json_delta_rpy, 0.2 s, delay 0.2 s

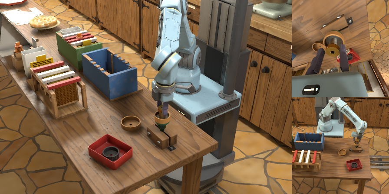R 472 368 964, -1 -1 -100, 24 97 -1, 42. Base. Camera 1089 1165 1657, -47 -70 -53, -83 56 0

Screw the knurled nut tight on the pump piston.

{"arm": {"position": {"x": -7.2, "y": -3.8, "z": 0.4}, "rotation": {"roll": 0.3, "pitch": 0.5, "yaw": 24.3}}}
